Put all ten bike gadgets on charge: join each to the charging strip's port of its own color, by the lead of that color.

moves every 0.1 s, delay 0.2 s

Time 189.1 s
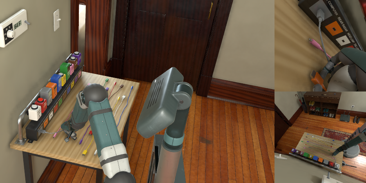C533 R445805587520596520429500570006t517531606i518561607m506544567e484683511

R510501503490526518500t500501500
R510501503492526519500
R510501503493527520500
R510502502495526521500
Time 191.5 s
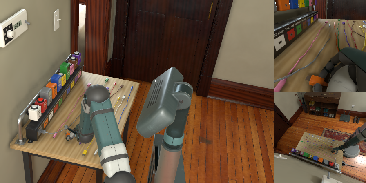C533 R442802587438576520532501595005t518532606i518560608m506543565e486685514

R488483522498505513500
R482502526498504512500i501494497m500501499
R479514524499501509500
R479516519t500506497i501493496
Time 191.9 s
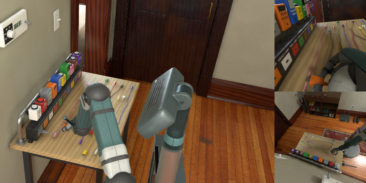C533 R435792592429567524538507592005t517532606i518560608m506544563e486681510

R480513515500497502500t500507497i501492496
R484509511500497501500t501508496i502491495
R488506508500497501500t500507497i501492496
R495503506t500504498i501494497
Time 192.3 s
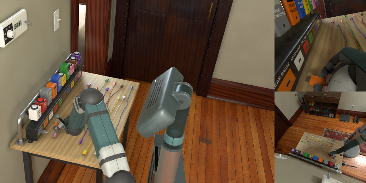C533 R422798598425563522536511593005t517532606i518560608m506545563e480690514

hold
hold
hold
R506500504500497498500
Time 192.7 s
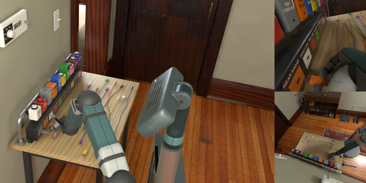C533 R418799598425562521535511593005t518532607i518560608m506545563e477693515

R504499504501495495500
R501498504501493492500
R500499504501492491500
R500500505501494494500
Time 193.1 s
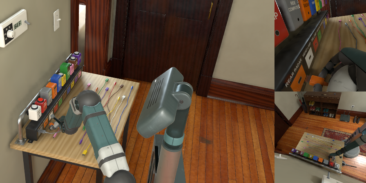C533 R417799598427566519531508595005t518532607i518560608m506545563e477693515

R501500505500496498500
R503499504500498500500
R504497503
R504496504
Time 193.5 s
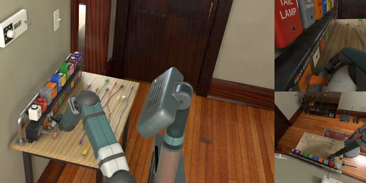C533 R414799599431571515525505597005t518532607i518560608m506545563e476693514

R504496504t500505498i501493497
Rt501506497
Rt502507497i502491496
Rt502508496i502490495
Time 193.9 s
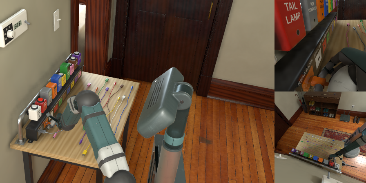C533 R413797599431571515525504597005t516532606i518560608m506545563e476693514

Rt502509496i502489494
Rt502512494i502487492
Rt503520489i504480487m500500501
Rt504523486i505477484
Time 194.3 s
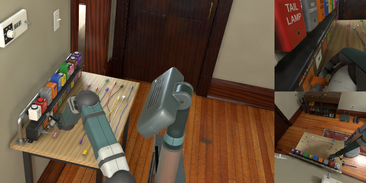C533 R413797598431571515525504597005t516532606i518560608m506545563e476693514

R507500504501499501500t504524485
R506500504503498501500i505477483m500500499
R503500504
R500500504
